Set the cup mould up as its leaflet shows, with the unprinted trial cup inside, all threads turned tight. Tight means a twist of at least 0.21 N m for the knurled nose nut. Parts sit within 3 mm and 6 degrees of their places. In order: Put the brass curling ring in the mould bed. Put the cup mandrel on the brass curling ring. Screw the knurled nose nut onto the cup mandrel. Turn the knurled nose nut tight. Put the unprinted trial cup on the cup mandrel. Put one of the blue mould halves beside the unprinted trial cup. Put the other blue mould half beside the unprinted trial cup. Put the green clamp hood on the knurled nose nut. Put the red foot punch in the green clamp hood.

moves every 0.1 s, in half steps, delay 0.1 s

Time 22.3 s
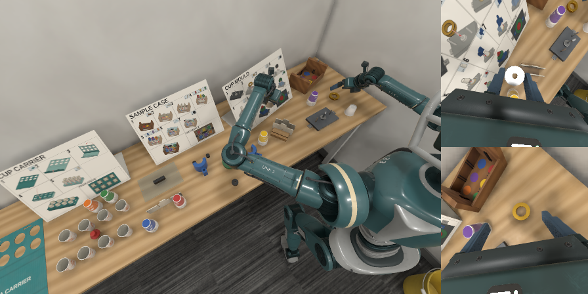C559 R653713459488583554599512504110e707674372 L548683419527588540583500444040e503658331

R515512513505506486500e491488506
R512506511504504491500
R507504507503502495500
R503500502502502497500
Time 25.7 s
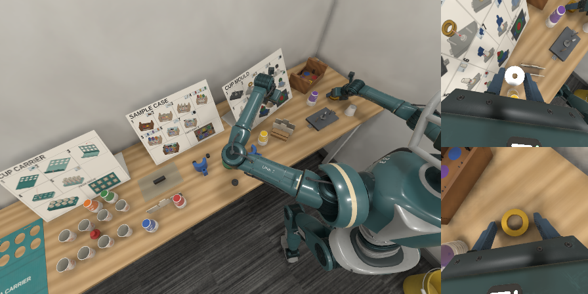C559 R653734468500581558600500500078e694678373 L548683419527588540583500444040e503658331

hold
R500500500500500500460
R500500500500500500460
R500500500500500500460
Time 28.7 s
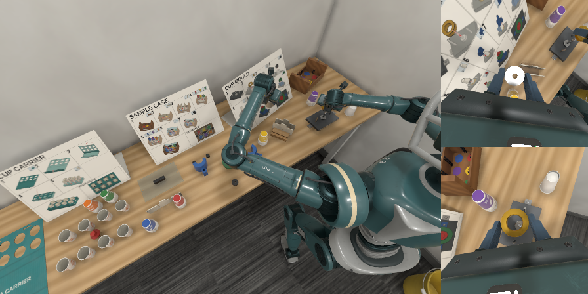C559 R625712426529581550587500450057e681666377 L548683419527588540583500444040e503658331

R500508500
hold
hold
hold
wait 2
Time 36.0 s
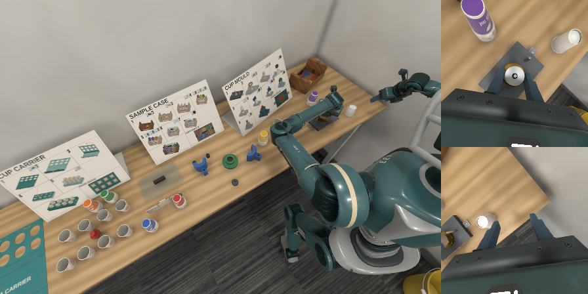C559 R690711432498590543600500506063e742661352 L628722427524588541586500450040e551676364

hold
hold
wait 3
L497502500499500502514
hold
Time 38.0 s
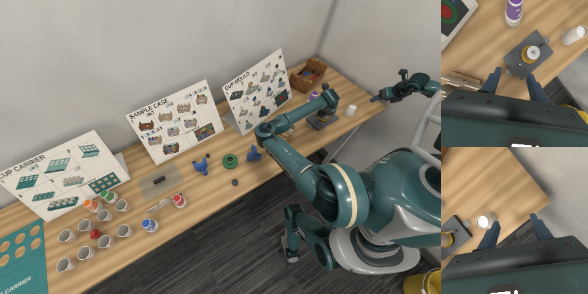C559 R690711432498590543600500506063e742661352 L607708414516591538593499463054e535669359

L406488432488478503500
L403488433488478503500
L405488434489478505500
L404490431488478503500e432476434
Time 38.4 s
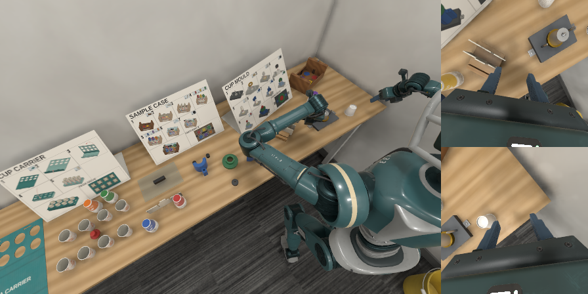C559 R690711432498590543600500506063e742661352 L590705402509594534597499477054e519667348

L406492432489478502500
L404494431489478502500
L404498431489478502500
L405504430487478501500
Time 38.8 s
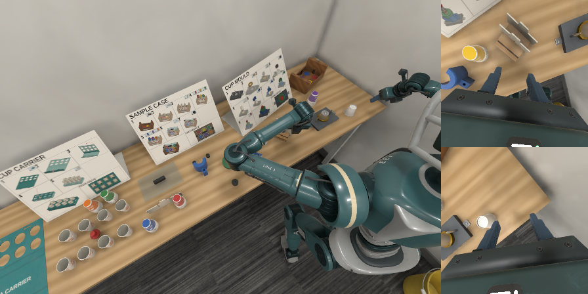C559 R690711432498590543600500506063e742661352 L567703386502596527600499495054e505663333

L407510431487476501500
L409514432488478499500
L407518434488478499500
L407520434488478499500
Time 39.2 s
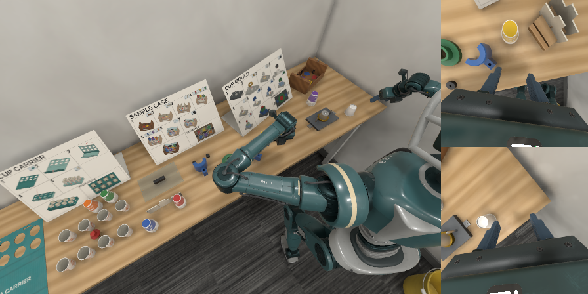C559 R690711432498590543600500506063e742661352 L547705371499598520599499511054e495658311

L409522432490478497500
L410522433490478497500
L410522433490478497500
L409522435490478497500
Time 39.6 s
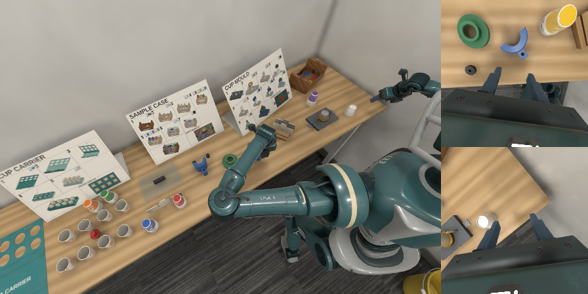C559 R690711432498590543600500506063e742661352 L528710357498599512596498527054e493650287

L410522433490478497500
L410522433490478497500e521470434
L412526437490480497500e518480447
L427538448491482499500
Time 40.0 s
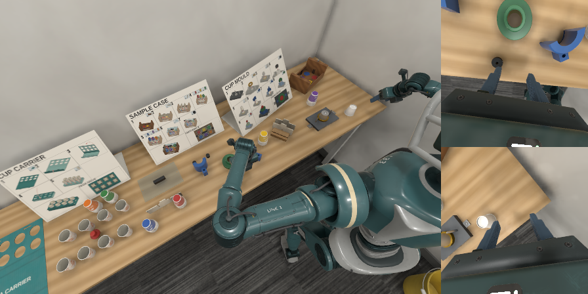C559 R690711432498590543600500506063e742661352 L508715343500600504590499543054e496642270

L448552460493488500500
L472554477
L490546493499498502500
L500528500
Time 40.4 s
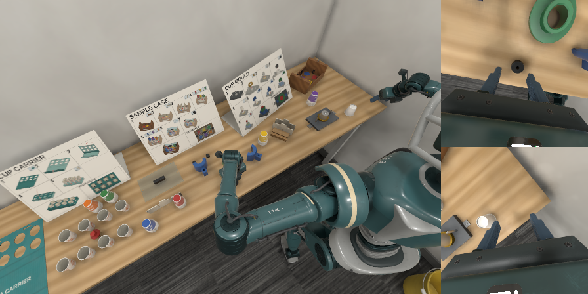C559 R690711432498590543600500506063e742661352 L499724336500600500587500549054e498640266

hold
hold
hold
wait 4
L507516505
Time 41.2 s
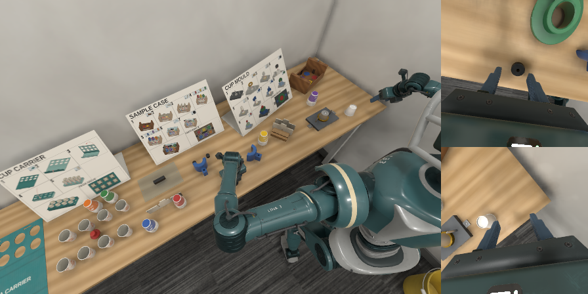C559 R690711432498590543600500506063e742661352 L499728336500600500587500549054e497641268

L511532508
L510540507
L504534501
L500520500
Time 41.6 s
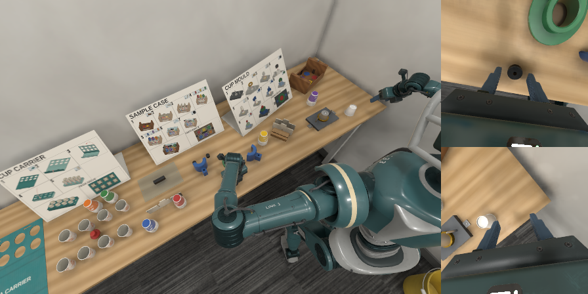C559 R690711432498590543600500506063e742661352 L501733337500600500587500549054e496642271

hold
hold
hold
L500500500501500498460
L500500500500500500460
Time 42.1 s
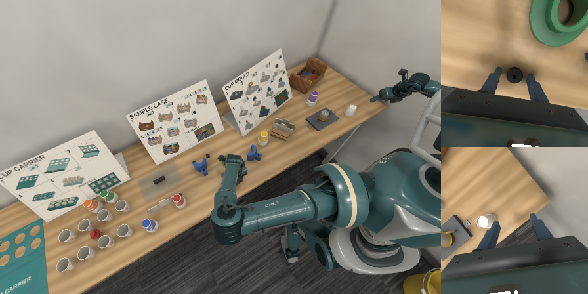C559 R690711432498590543600500506063e742661352 L501736337500600500587500549054e496643272

L500500500500500500460
L500500500500500500460
L500500500500500500467
hold
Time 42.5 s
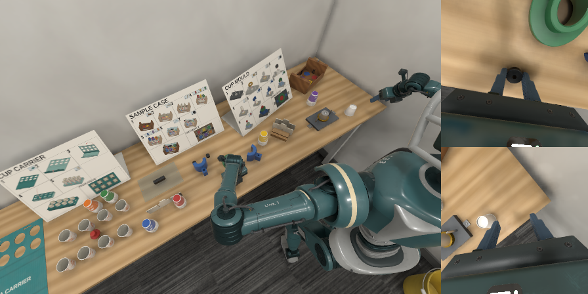C559 R690711432498590543600500506063e742661352 L501736337500600500587500549032e496643272

hold
hold
L500476500
L502452501
L511436508
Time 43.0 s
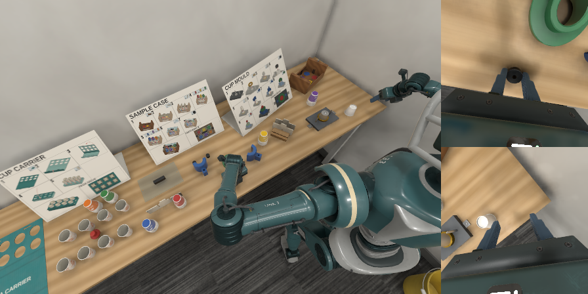C559 R690711432498590543600500506063e742661352 L501734337500600500587500549031e496642271

L528434520e502504494
L552448537e493520517
L575466554
L588478563
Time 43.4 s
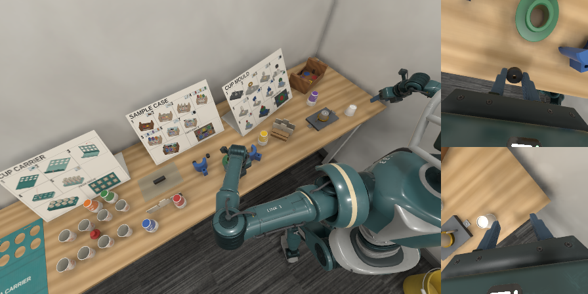C559 R690711432498590543600500506063e742661352 L507721341500600500587500549031e496642270

L591482565
L591482565
L591482565
L590482567
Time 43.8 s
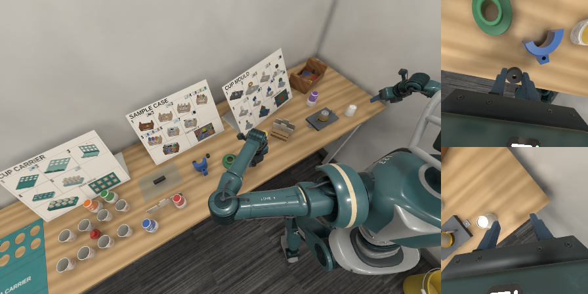C559 R690711432498590543600500506063e742661352 L526717355500600500587500549031e493651288

L590482567e513536613
L591482565
L591482565
L589482564
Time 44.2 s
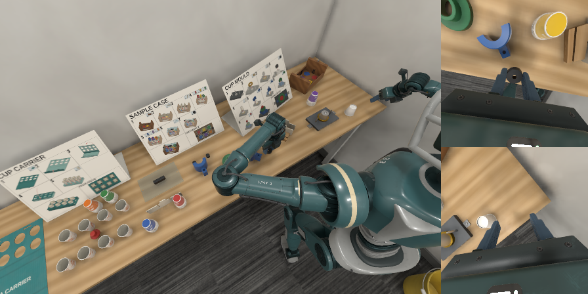C559 R690711432498590543600500506063e742661352 L545713369500600500587500549031e495659312

L589480564
L591480565
L591482565
L591482565e572496588
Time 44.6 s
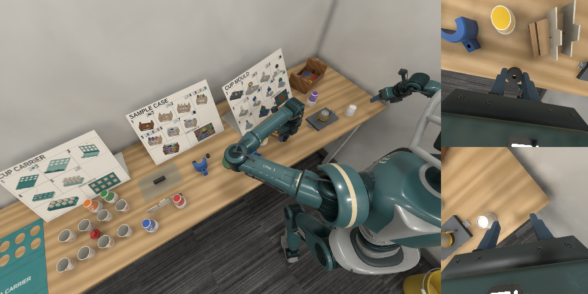C559 R690711432498590543600500506063e742661352 L562709381500600500587500549031e507664335

L591482565501500498500
L590484567
L593490566
L593496566
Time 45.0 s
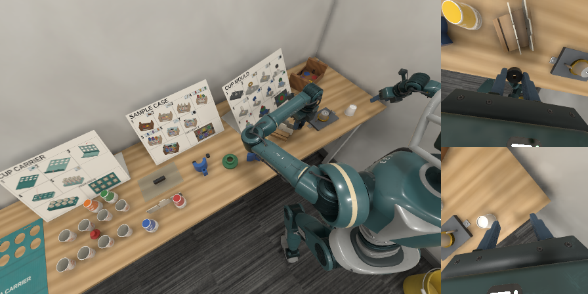C559 R690711432498590543600500506063e742661352 L584705396500600499587500549031e523663353

L591500568
L590506567
L590512567
L590516567
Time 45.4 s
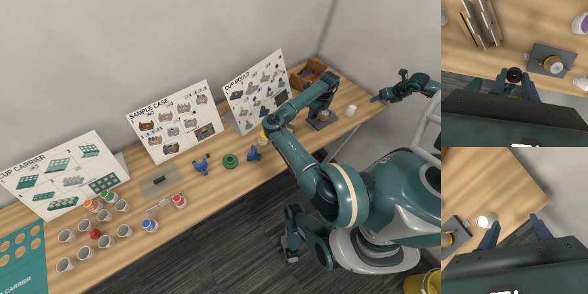C559 R690711432498590543600500506063e742661352 L604704410500600499587501549031e545662365

L588520566
L582528561
L565536549
L538542530
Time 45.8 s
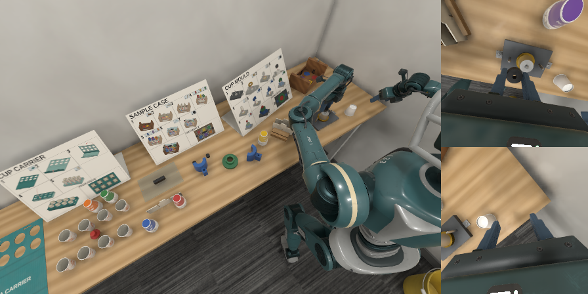C559 R690711432498590543600500506063e742661352 L622709423500600499587501549031e570660369

L511542513
L497528505
L496510502
R500500500
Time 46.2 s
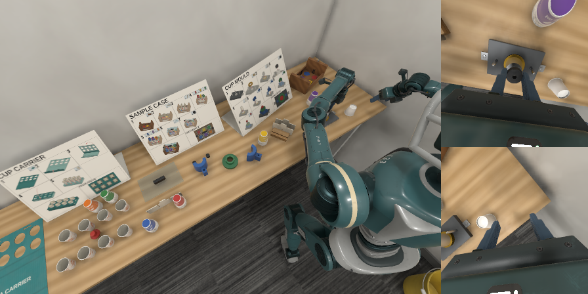C559 R690711432498590543600500506063e742661352 L627716427500600500587500549031e579662369

hold
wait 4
L502508497
L502514494
L501518496
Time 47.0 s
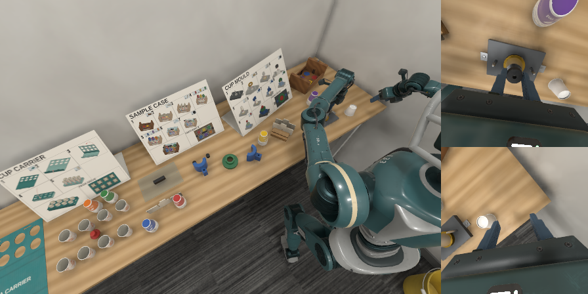C559 R690711432498590543600500506063e742661352 L627717427500600500587500549031e579662369

L500514500
L500508500
hold
hold
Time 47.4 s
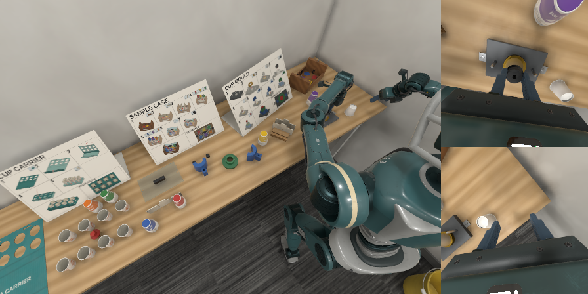C559 R690711432498590543600500506063e742661353 L627719426500600500587500549031e579664368

L500504500
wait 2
L500504500499546502500
L500504500500592500500
L498504499500612500500
L498504499500614500500
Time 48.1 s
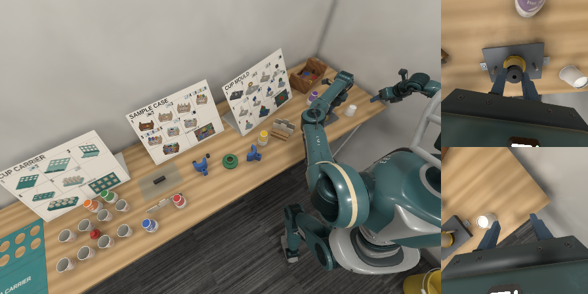C559 R690711432498590543600500506063e741661353 L628719426500600500600500510031e579663368

L498504499500614500500
L498504499500614500500
L498504499500614500500
L498504499499614502500
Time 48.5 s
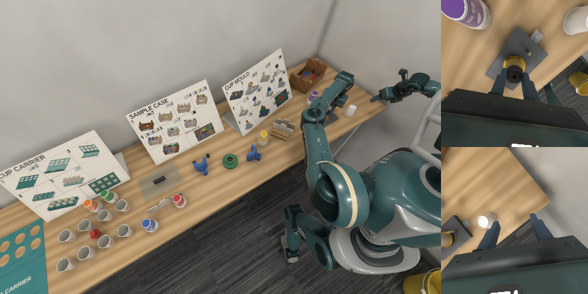C559 R690711432498590543600500506063e742661352 L628719426500600500575500433031e579662369

L497504500499614502500
L497504500500616500500
L497504500500616500500
L497504500499614502500
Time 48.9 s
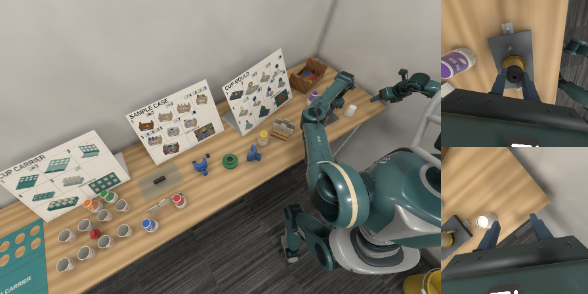C559 R690711432498590543600500506063e741661352 L628719426500600500512500401031e579662369

L497504500499614502500
L497504500500614500500
L497504500500614500500
L497504500500616500500
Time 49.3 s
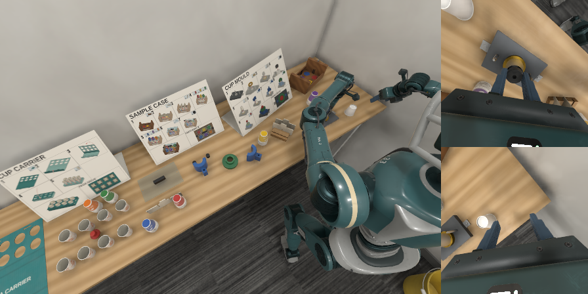C559 R690711432498590543600500506063e741661352 L628719426500600500428500431031e579661369

L499504502500614500500
L499504502499614502500
L499504502500614500500
L499504502500606500500
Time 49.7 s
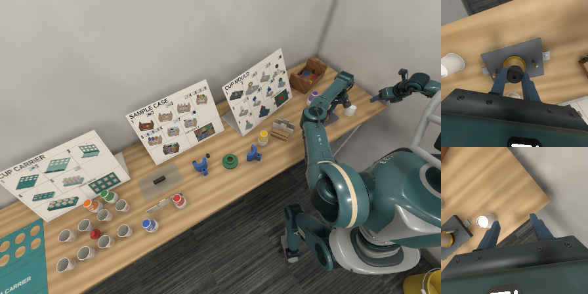C559 R690711432498590543600500506063e741661353 L628719426500600500400500507031e579660369

L499504502500570500500
hold
hold
hold
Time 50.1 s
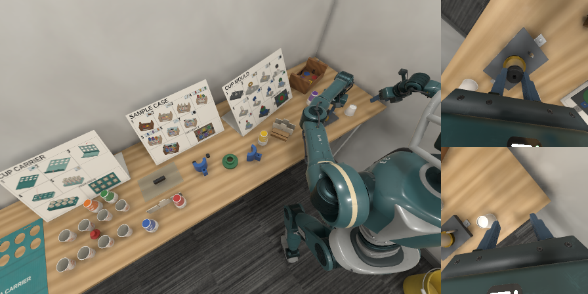C559 R690711432498590543600500506063e742661352 L627719426500600500411500546031e579660369

L499504502500502500510
hold
L500502500500500500500
hold
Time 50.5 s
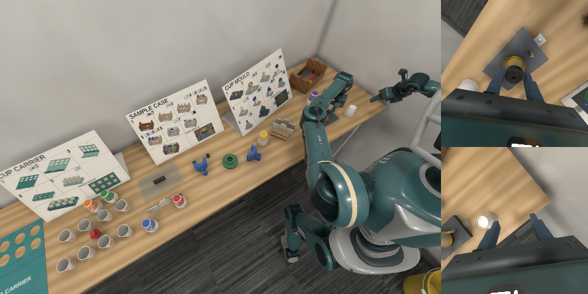C559 R690711432498590543600500506063e742661353 L627720426500600500411500546041e579660369

L500500500500476500500
L500500500500434500500
L500500500500404500500
L500500500500392500500e502506501
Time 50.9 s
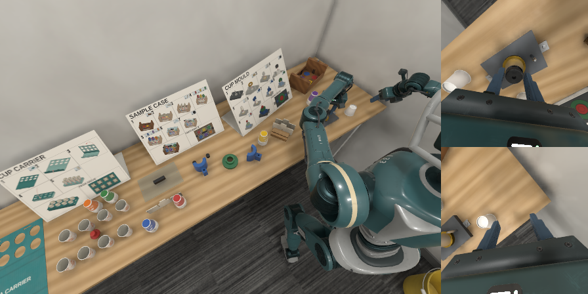C559 R690711432498590543600500506063e742661352 L627720426500600500401500517041e579660369

L500500500500392500500
L500500500500392500500
L500498500500392500500
L500500500500390500500
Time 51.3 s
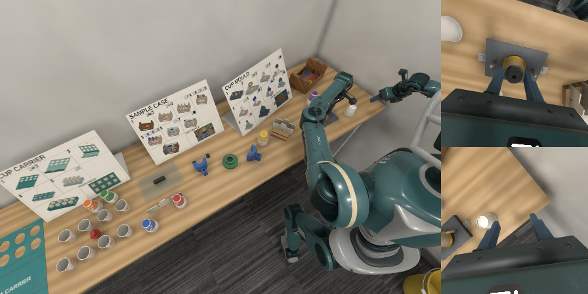C559 R690711432498590543600500506063e742661353 L627720426500600500419500442041e579661369

L502500501500392500500
L502500501500392500500
L500500500499392502500
L500500500499392502500
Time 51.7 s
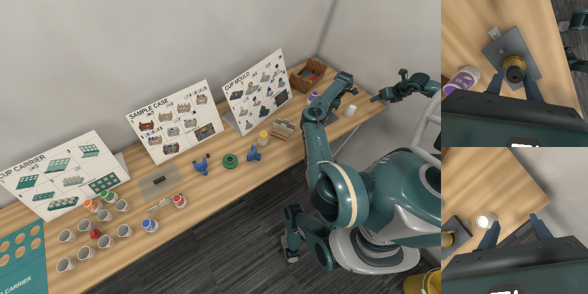C559 R690711432498590543600500506063e742661352 L627720426500600500485500401041e579661369

L500500500502392501500
L500500500502392501500
L500500500500392500500e500512497
L501500498500390500500
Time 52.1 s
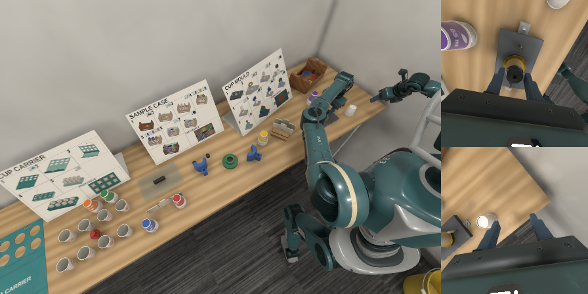C559 R690711432498590543600500506063e742661352 L627720426500600500551500414041e579662369

L500500497500392500500
L500498500500392500500
L500500500500392500500
L502500501500392500500
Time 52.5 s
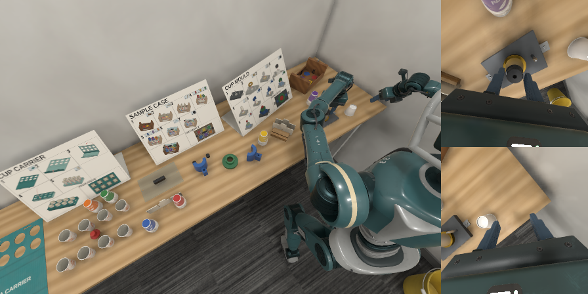C559 R690711432498590543600500506063e742661352 L627720426500600500599500486041e579663368

L500500500499392502500
L500500500499392502500
L500500500500392500500
L500500500500392500500
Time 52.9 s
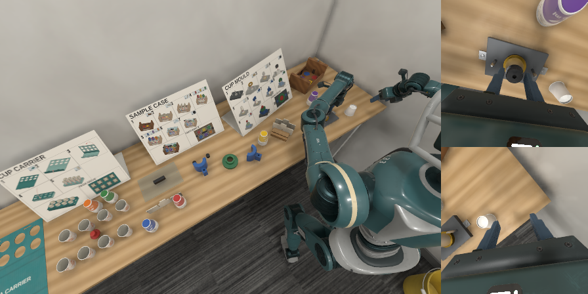C559 R690711432498590543600500506063e742661352 L628720426500600499585500553041e580664368

L500500500500390500500
L500500500499392502500
L498500499499392502500
L501500498500392500500
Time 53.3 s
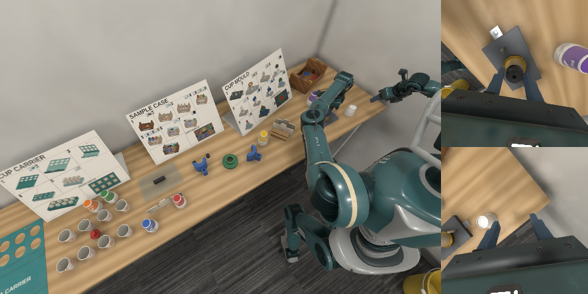C559 R690711432498590543600500506063e742661352 L628720426500600499512501599041e579665368

L500500500500416500500
L500500500500458500500
L500500500
hold
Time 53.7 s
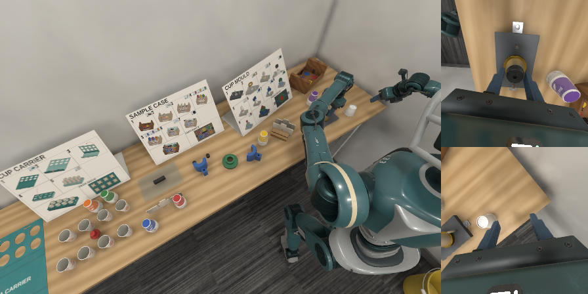C559 R690711432498590543600500506063e742661353 L628720426500600500464501593041e579665368

L500500500500500500460
hold
hold
hold
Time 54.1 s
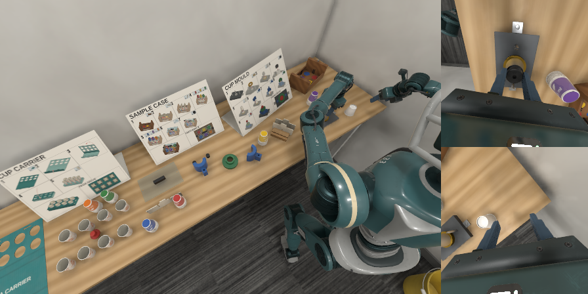C559 R690711432498590543600500506063e742661352 L628720426500600500464500593032e579665368

hold
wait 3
L501500498500546500500
L501500498500590500500
L501500498500608500500
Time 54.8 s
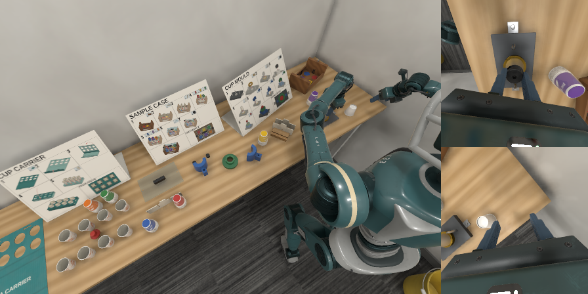C559 R690711432498590543600500506063e742661353 L628720426500600500485500599032e579665368

L501500498500608500500
L501500498500608500500
L501500498500610500500
L501500498498610499500
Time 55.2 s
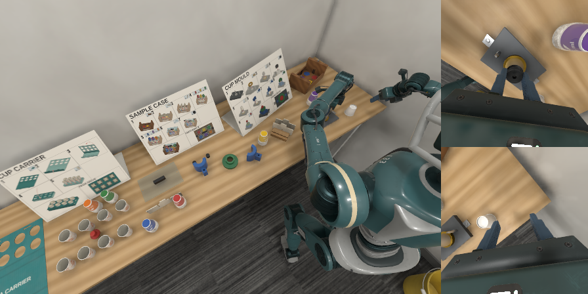C559 R690711432498590543600500506063e742661352 L628720426500600500559500581032e579664368

L501500498498610499500
L501500498500610500500
L501500498501610498500
L501500498498610499500
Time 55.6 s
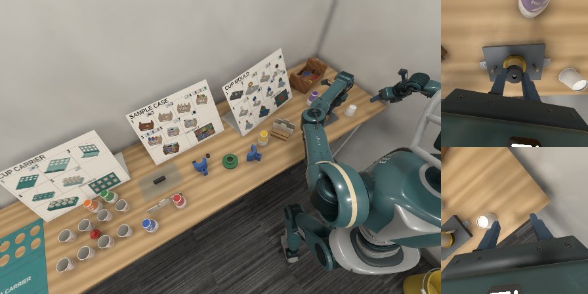C559 R690711432498590543600500506063e742661352 L628720426500600500599500514032e579663368

L501500498498610499500
L501500498498610499500
L501500498500608497500
L501500498500608497500
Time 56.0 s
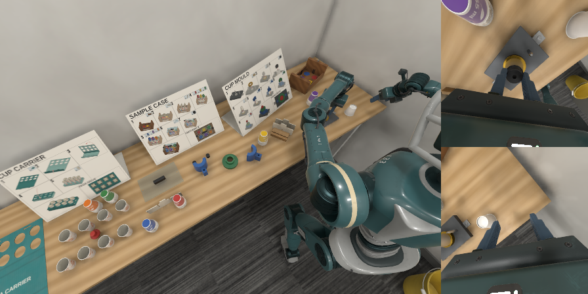C559 R690711432498590543600500506063e742661352 L628720426499600500585500447032e579662369

L501500498498608499500
L501500498498608499500
L501500498498610499500
L501500498498610499500
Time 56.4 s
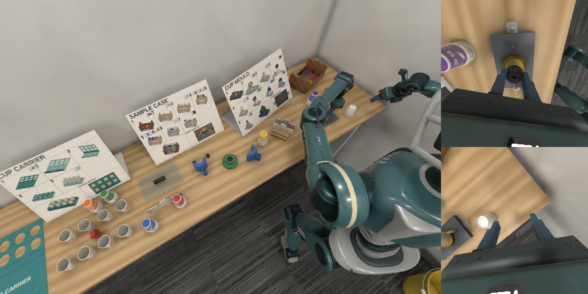C559 R690711432498590543600500506063e742661353 L628720426500600500523500403032e579662369

L501500498498608499500
L501500498498608499500
L501500498498608499500
L501500498498608499500
